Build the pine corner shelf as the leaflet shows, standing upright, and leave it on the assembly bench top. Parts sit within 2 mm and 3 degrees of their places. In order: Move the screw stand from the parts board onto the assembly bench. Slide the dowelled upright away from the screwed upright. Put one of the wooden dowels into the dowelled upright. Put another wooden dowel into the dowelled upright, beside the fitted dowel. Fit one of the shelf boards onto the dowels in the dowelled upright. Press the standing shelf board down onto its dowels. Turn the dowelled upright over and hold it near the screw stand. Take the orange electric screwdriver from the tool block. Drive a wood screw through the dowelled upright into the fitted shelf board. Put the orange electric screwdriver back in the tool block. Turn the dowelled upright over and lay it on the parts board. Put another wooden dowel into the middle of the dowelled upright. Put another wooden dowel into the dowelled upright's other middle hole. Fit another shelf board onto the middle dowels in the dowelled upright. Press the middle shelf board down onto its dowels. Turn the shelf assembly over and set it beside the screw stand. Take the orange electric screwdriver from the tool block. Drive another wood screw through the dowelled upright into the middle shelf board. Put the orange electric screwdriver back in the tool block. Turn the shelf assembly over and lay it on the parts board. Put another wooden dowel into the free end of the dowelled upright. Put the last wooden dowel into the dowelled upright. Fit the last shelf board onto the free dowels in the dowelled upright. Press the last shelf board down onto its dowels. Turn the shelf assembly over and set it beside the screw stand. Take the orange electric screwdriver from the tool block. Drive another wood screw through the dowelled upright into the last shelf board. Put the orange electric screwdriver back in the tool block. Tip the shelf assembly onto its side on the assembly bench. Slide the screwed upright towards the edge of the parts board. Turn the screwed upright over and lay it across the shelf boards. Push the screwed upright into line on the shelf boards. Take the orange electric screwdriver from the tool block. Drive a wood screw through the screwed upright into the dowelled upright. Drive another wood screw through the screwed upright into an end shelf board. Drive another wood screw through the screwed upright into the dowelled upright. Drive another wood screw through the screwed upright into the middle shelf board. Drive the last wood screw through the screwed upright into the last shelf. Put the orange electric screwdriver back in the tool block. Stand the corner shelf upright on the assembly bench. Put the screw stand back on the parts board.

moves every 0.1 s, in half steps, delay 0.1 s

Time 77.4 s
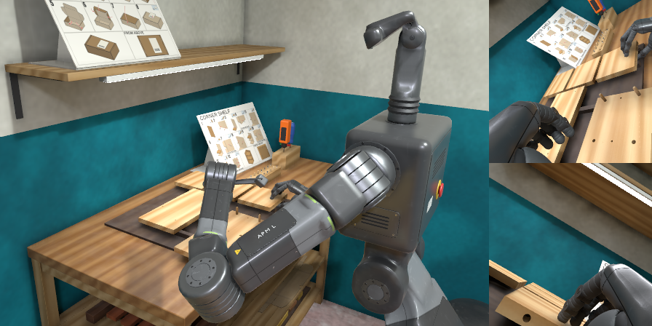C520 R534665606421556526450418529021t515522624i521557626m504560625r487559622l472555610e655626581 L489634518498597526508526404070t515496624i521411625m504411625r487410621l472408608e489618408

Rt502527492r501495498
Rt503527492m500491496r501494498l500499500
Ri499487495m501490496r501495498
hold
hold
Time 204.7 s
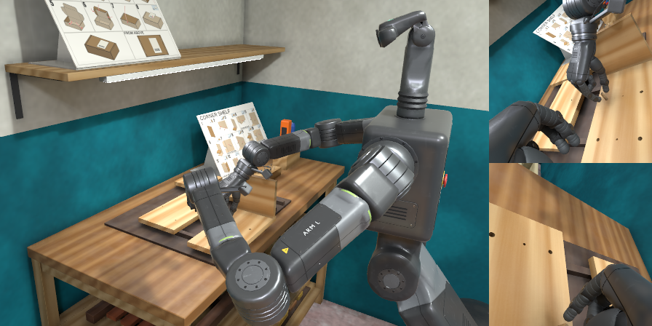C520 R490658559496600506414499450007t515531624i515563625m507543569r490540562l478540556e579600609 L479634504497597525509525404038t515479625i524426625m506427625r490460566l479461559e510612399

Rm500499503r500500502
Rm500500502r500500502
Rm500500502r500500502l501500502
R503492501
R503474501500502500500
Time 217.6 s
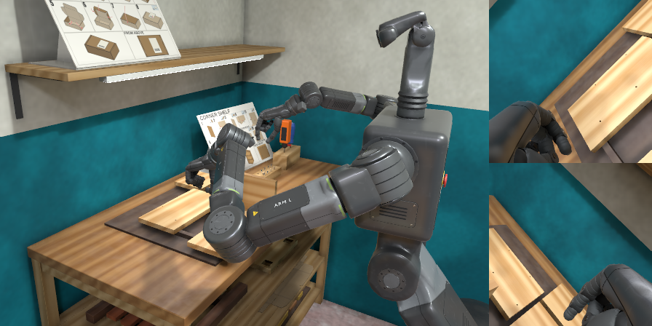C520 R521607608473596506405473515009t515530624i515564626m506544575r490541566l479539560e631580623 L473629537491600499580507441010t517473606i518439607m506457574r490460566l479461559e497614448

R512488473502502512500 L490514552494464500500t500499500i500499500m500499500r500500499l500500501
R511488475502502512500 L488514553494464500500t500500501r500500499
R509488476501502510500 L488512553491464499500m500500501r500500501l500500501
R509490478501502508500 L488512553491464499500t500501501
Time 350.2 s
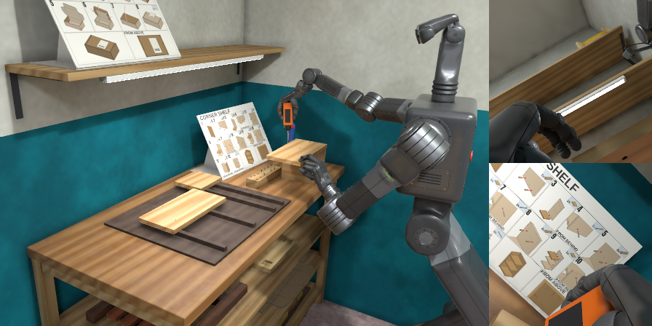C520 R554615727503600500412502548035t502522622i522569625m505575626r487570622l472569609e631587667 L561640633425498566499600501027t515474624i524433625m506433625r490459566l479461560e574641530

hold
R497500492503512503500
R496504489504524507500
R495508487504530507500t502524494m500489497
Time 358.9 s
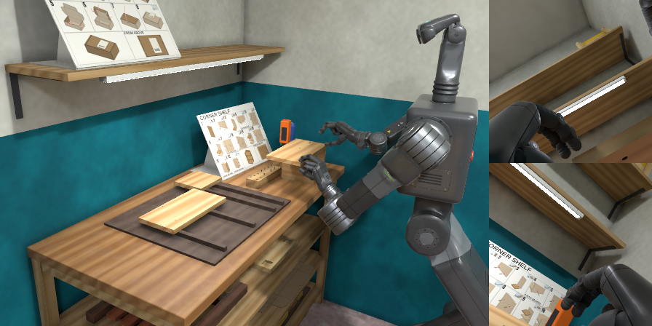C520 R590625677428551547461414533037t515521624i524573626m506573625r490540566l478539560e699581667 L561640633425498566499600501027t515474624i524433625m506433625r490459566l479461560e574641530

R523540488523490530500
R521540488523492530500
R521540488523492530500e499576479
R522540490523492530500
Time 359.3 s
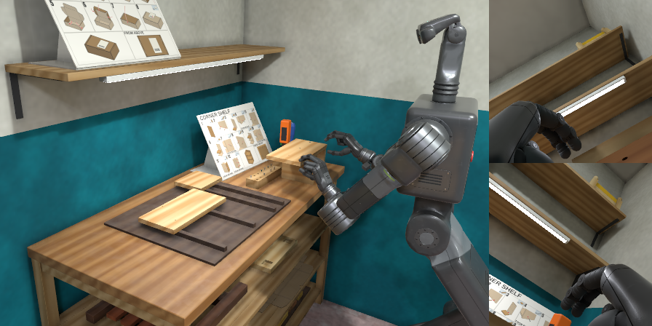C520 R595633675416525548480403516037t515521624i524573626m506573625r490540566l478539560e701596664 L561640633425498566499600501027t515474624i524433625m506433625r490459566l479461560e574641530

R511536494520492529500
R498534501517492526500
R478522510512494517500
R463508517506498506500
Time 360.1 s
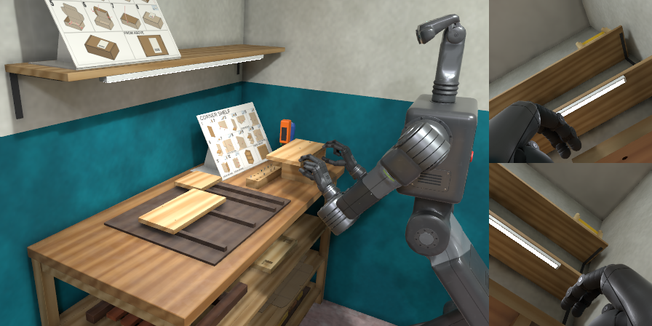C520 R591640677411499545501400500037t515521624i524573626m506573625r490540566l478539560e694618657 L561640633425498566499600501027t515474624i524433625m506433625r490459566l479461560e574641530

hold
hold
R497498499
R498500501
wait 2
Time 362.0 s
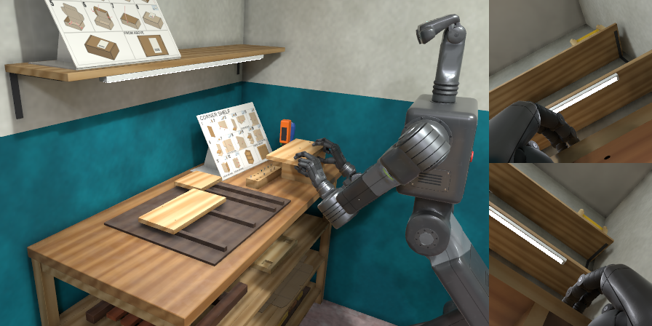C520 R581640682410500544501400500037t515521624i524573626m506573625r490540566l478539560e688622657 L557640640426500567500600500027t515474624i524433625m506433625r490459566l479461560e575638535

Ri500494500m500495500 Lt500496500
Rt500504500i500494500m500495500 Lt500496500i500504500m500504500
Rt500504500i500494500m500495500 Lt500496500i500504500m500504500
Ri500494500m500495500 Li500504500m500504500
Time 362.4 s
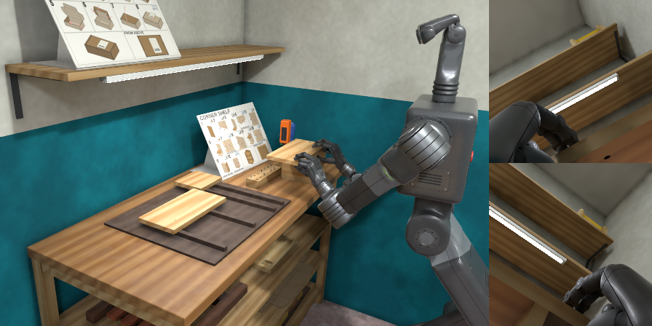C520 R581640682410500544501400500025t515526624i524565626m506567625r490540566l478539560e688622657 L557640640426500567500600500018t515470624i524437625m506437625r490459566l479461560e575638535

Rt500504500i500494500m500495500 Lt500497500i499500500m500499500
Rt500504500i500498499m500495500 Lt500496500i500499500
Rt500504500i500499499m500495500 Lt501490497i499506498m500506498l500500499
Rt500504500m500499500 Lt503470487i498518494m499517493r500500498l500500498
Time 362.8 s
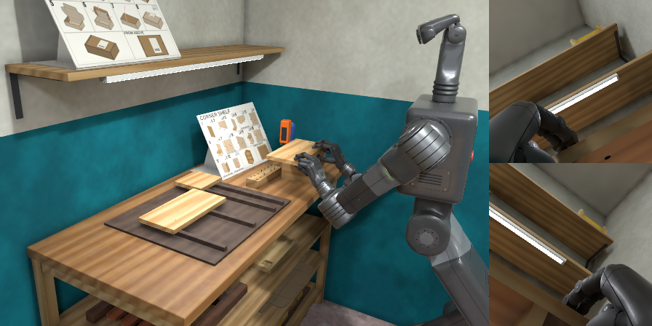C520 R581640682410499544501400500016t515530624i524561626m506562626r490540566l478539560e688622657 L557640640426500567500600500014t515467624i524437625m506437625r490459566l479461560e575638535

Rt500504500 Lt507455471i496527487m498526486r500500497l501500497
Rt500504500m500500499 Lt508452466i495528486m498526484
Rt501509497i499495498m500493497 Lt508451466i495529485m498527484r500500497l501500497
Rt503529487i497484494m499483492r500500497l501501498 Lr500500497
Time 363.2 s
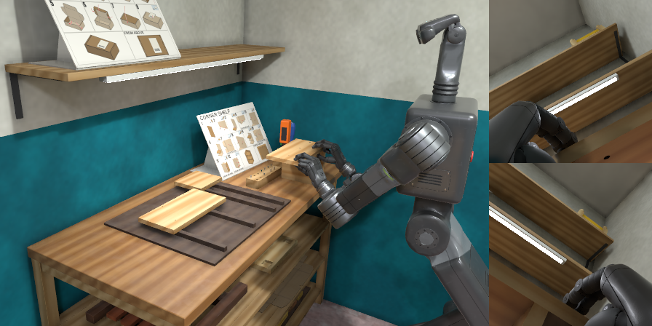C520 R581640682410500544501400500013t515534625i524562625m506562626r490540566l478539560e688622657 L557640640426500567500600500009t515464623i523440625m506440625r490460563l479461557e575638535

Rt507545472i495474488m498474485 Ll500500498
Rt508548466i495472486m498472483r500500497l501501497 Lr500500497l500500498
Rt508548466r500500497
Rr500500497l500500498 Lr500499497l500499498
Rr500500497l500500498
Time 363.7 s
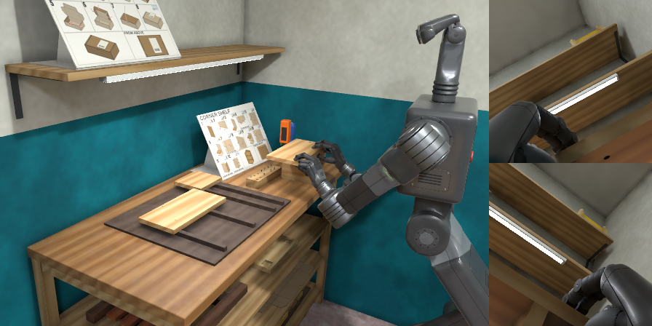C520 R581640682410499544501400500009t516536623i524560625m506560625r490540563l479540557e688622657 L557640640426500568500600500009t515464624i523440625m506440625r490460559l479461554e575638535

Rr500500497l500500498
Lr499499498l500499499
Ri495472486r500501497l500501498
hold
Lt508452466r500498499l500499499
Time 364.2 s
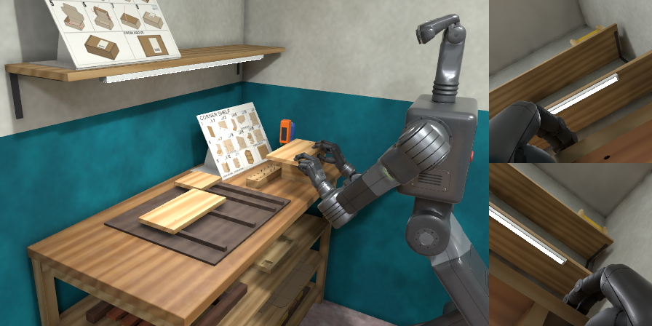C520 R581640682410499544501400500009t515536623i523560625m506560625r490541558l478541553e688622657 L557640640426500568500600500009t515464624i523440625m506440625r490458556l478459552e575638535

Rr500501498l500501498 L497500499
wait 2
R500474500499500498500r499502499 L499474498
R498450501499500496500 L497450499499500498500
R491428505494502489500 L489430504494500489500
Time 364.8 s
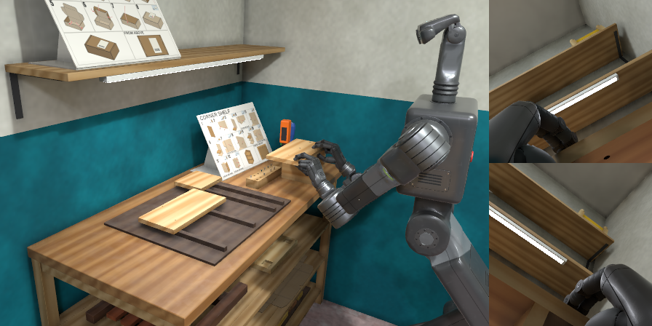C520 R581639682410500544500400500009t515536623i523560625m506560625r490542556l478542551e688621657 L557639640426500567500600500009t515464623i523440625m506440625r490457556l478458551e574638535

R484422508487502479500 L481428506488500479500t508454468m498528483e468484488
R480424511485500474500 L477430508484500472500e466476495
R479438512483500470500 L477444508483500468500e467470503
R480448511483500470500 L480454509483500468500t507454468i495531484m498529481e468468511
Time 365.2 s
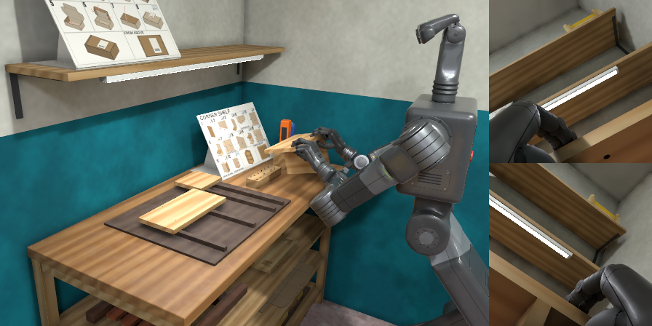C520 R578626684412516544486401508008t515537623i523560625m506560625r490543556l478542551e693608663 L554625642427516567514599492009t516463623i523439626m507439626r490457556l478458551e568635533

R482456510481500470500 L482462508483500468500e469464515
R486460507481502469500 L486466507481500469500e470460519
R487460506483502468500 L487466505481500469500e473456520
R489464504483500470500 L488468502483500468500e474454522
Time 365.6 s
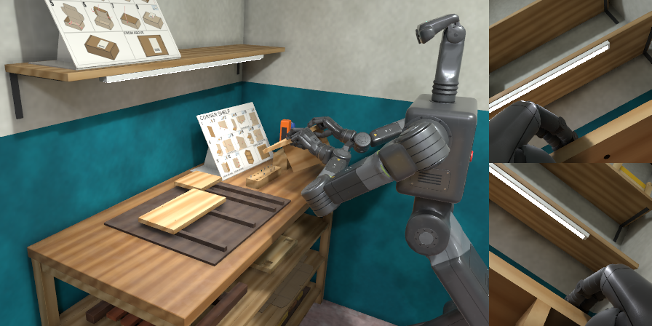C520 R574619686419542540463409521008t515537623i523560625m506560625r490543556l478542551e695593667 L550618645434541563536591479009t516463623i524439626m506439626r490457556l478458551e561627535

R489466506481500470500 L490470501483500470500e476450521
R491470505481502470500t507547467m498472483 L491474503483500470500e478450522
R493470504484502472500 L491474503483500470500e480448522
R492472503484500472500 L492478501481500470500e482448521
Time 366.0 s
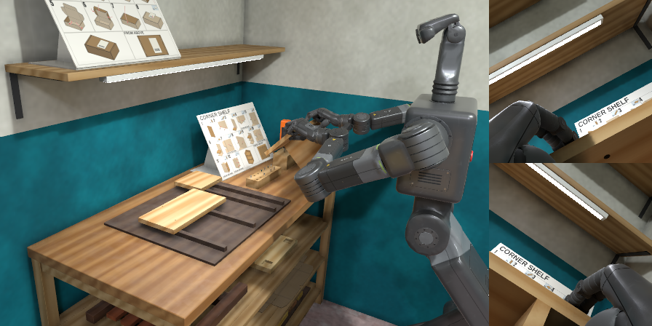C520 R572614688431564533444423532008t515537623i523560625m506560625r490543556l478542551e696585668 L548614646446562557555577468009t516463623i524439626m506439626r490457556l478458551e555617539

R492472503484500472500 L492476501484500472500e484448520
R491472503482500472500 L490478501484500472500t506454469e486446520
R491474503482500472500 L490478501484500472500e488442519
R492476501485500474500 L492478501485500474500e489442517
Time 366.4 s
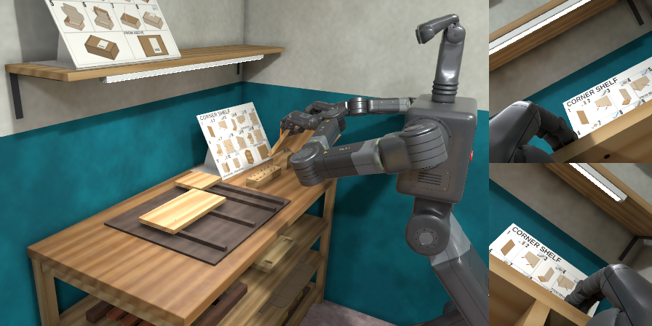C520 R571610689446581524430441541008t515537623i523560625m507560625r490543556l478542551e693585669 L547610647462579548570559459009t516463623i524439626m506439626r490457556l478458551e551607542

R494480500488500477500 L494480500486500477500e490446514
R497484497492500484500 L495486498490500484500e493460511
Le498478505
hold
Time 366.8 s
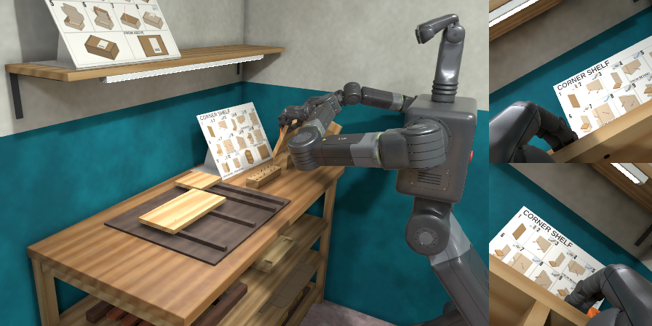C520 R570607689460590516422457546008t515536623i523560625m507560625r490543556l478542551e686588671 L546607647475588540578542454009t515463623i524439626m506439625r490457556l478458551e549596545

hold
hold
L501498497
hold
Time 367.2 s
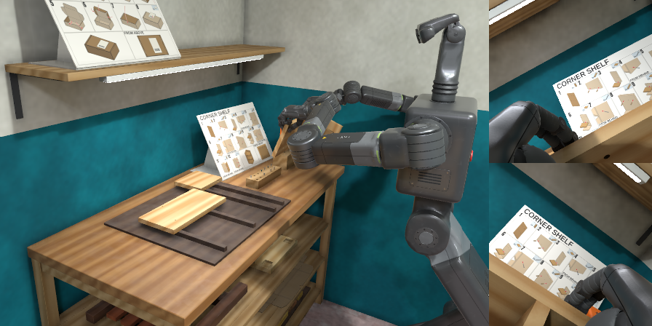C520 R570607689461591516422458546008t515536623i523560625m507560625r490543556l478542551e686587671 L546607647476589539578542454009t515463623i524439626m506439625r490457556l478458551e549595544

R502492495
hold
hold
hold
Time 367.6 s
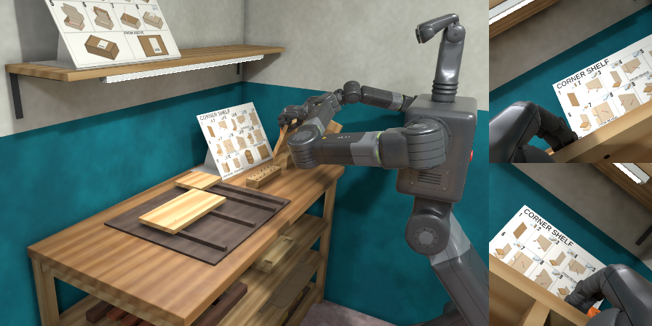C520 R570607689461590516422458546008t515536623i523560625m507560625r490543556l478542551e686587671 L546607647476589539578542454009t515463623i524439626m506439625r490457556l478458551e549596545

B500501500
B503507499
B509519498
B516532496
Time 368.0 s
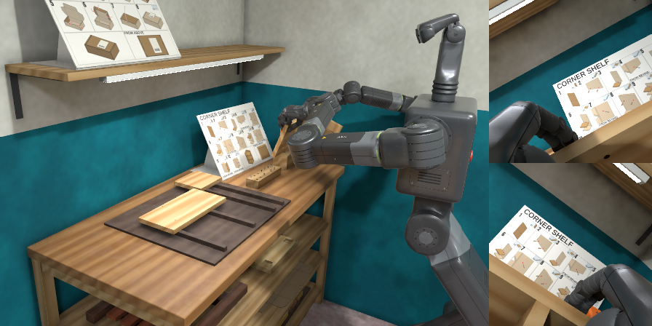C520 R570607688460590516422458546008t515536623i523560625m507560625r490543556l478542551e685587671 L545607647475589539578542454009t515463623i524439626m506439625r490457556l478458551e548596544

B521543495
R490494489499500498500 B525551495
Rt507547468m498472482 B527555494
Lt506455470 B527554494
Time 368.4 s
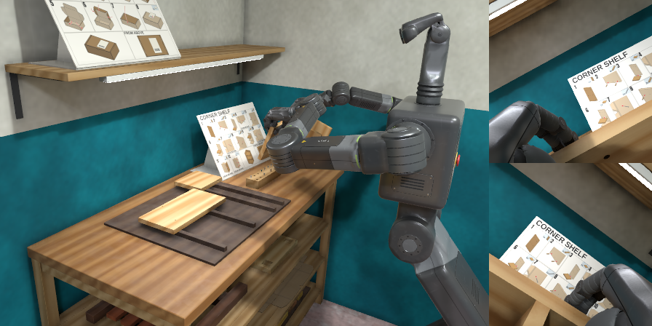C520 R553607676461591516422458547008t515536623i523560625m507560625r490543556l478542551e671588659 L528607635476589540578542453009t515463623i524439626m506439625r490457556l478458551e532596533

B524550494
B520542495
B515532496
B509519498
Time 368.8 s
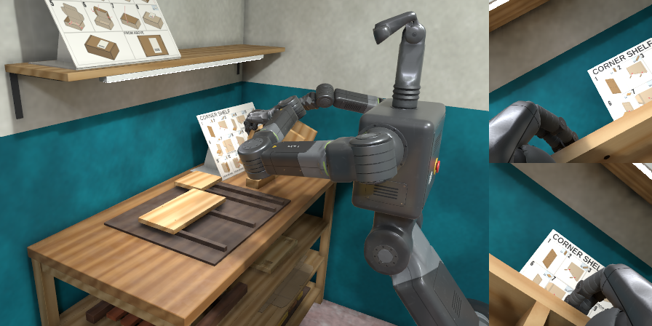C520 R537607664461591517423458548009t514536623i522560625m506560625r490543556l478542551e655587645 L512607624477589540577542452009t515464623i524440625m506440625r490457556l478458551e514596523

hold
hold
L507496502
hold
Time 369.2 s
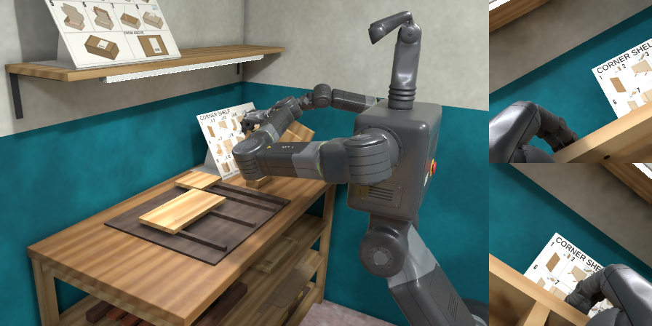C520 R536607663461591517423458549009t514536623i522560625m506560625r490543556l478542551e651587641 L510607623477589540577542452009t515464623i524440625m506440625r490457556l478458551e510595520

hold
hold
R498492494
hold
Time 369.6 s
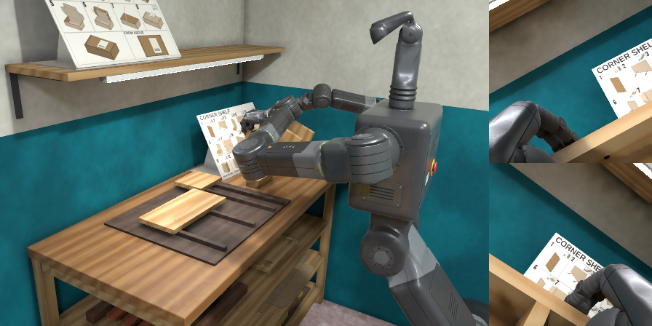C520 R535607663461591517423458549009t514536623i522560625m506560625r490543556l478542551e651588642 L509607622477589540577542452009t515464623i524440625m506440625r490457556l478458551e509596520

hold
hold
R492496475499500496500 L492500475499500496500e484490484
R479500452495500491500 L479504452496500493500e467484465
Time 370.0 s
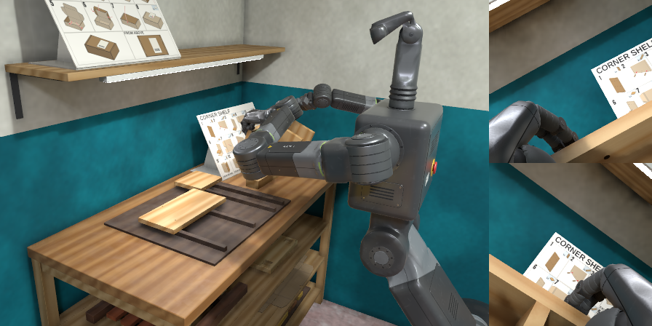C520 R536607663461591517423458549009t514536623i522560625m506560625r490543556l478542551e651587642 L510607623477589540577542451009t515464623i524440625m506440625r490457556l478458551e510596520

R470504432492500488500 L468508433492500488500e460490450
R465504423491500486500 L465510423491500486500e463504443
R464506419493500486500 L463510417490500484500e465510436
R463508417492500484500 L465512417490500484500e467510433
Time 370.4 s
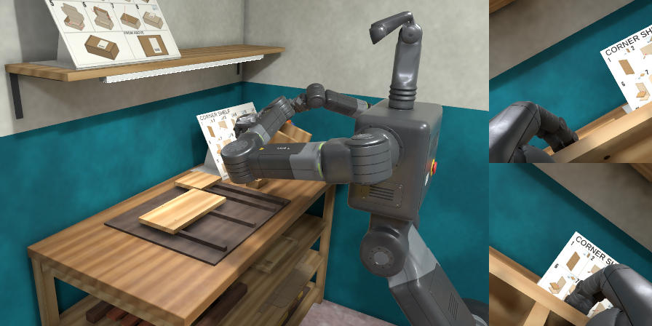C520 R529609649469595511420468551009t514536623i522560625m506560625r490543556l478542551e641593643 L504610609485592536580533450009t515464623i524440625m506440625r490457556l478458551e502594510

R465510417490500484500 L465512417490500484500
R464506419490500484500 L464510419491500486500e477520434
R463506417490500484500 L463510417488500485500e484520434
R463508417490500484500 L463512416488500485500e485514431
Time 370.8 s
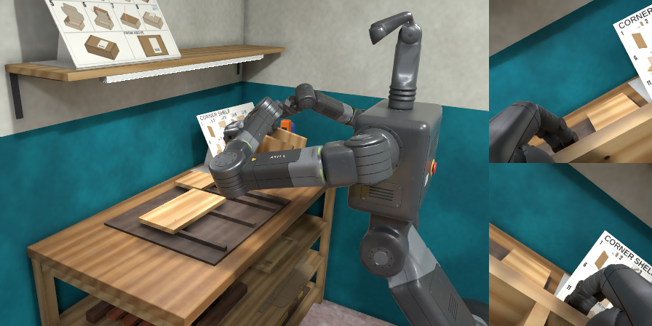C520 R521613632480598505417480552009t514536623i522560625m506560625r490543556l478542551e623599643 L496613592495595529583520448009t515464623i524440625m506440625r490457556l478458551e495597495

R463508417490500484500 L463512417490500484500e484506429
R463510417490498484500 L465514417490500484500e485504427
R463508417490498484500 L463512416490500484500
R463508417490500484500 L463510417489500487500
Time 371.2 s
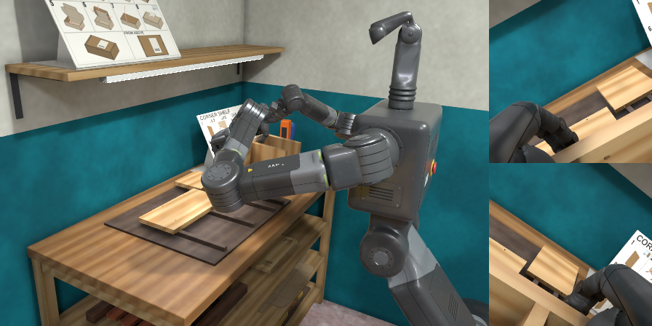C520 R514616615491600498415493553009t514536623i522560625m506560625r490543556l478542551e604602639 L489616574506597523585507447009t515464623i524440625m506440625r490457556l478458551e492600479

R463508417490500484500 L463512416489500487500
R463508417490500484500 L465512417490500484500
R466510419490500484500 L465512417490500484500
R464508419491500486500 L464512419490500484500
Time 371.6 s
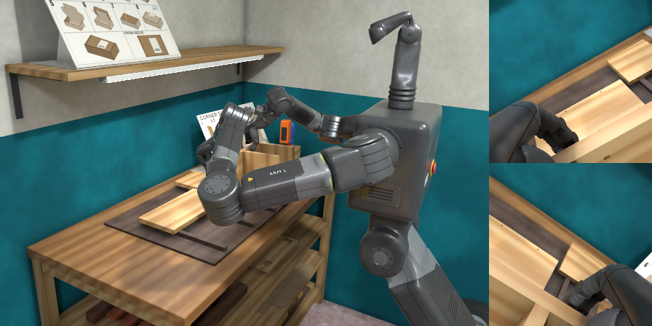C520 R506619598502600491415506553009t514536623i522560625m506560625r490543556l478542551e587603631 L481619557516597516585495448009t515464623i524440625m506440625r490457556l478458551e492600464

R464508419491500486500e433494451 L464512419488500485500
R464510419490500484500e435492446 L464514419488500485500
R465516421487500481500e439492445 L465518421487500481500
R466522427486500477500e445478451 L466524427486500477500
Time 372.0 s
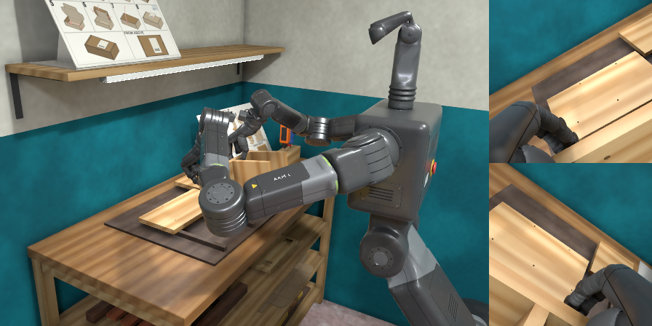C520 R498622580513598485417519552009t514536623i522560625m506560625r490543556l478542551e572602621 L474623540527596509584481449009t515464623i524441625m506440625r490457556l478458551e493599451

R472530442483500474500e456466464 L472532442483500474500
R479534463481500470500e468464475 L481536462482500472500e496488501
R488542485479500469500e476476481 L490544482479500469500e493492523
R495540498480500471500e482494479 L494544496480500471500e490500539
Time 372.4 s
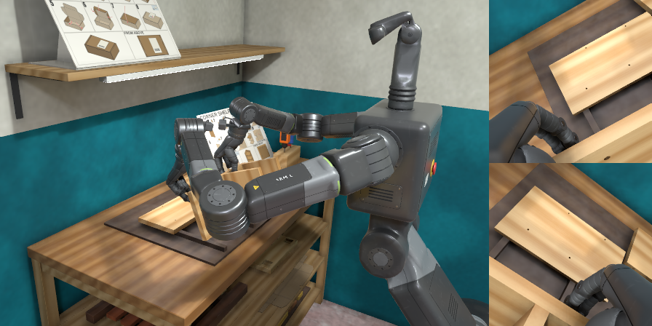C520 R493630569532591473422541548009t514536623i522560625m506560625r490543556l478542551e563597612 L468630528545589498578459453009t515465623i524441625m506441625r490457556l478458551e494598446

R499536504483500474500e485506475 L501540502482502472500
R501532504486500477500e485508475 L503532501486500477500
R501516502491500486500e490502482 L503518501491500486500
R503502501e496500493
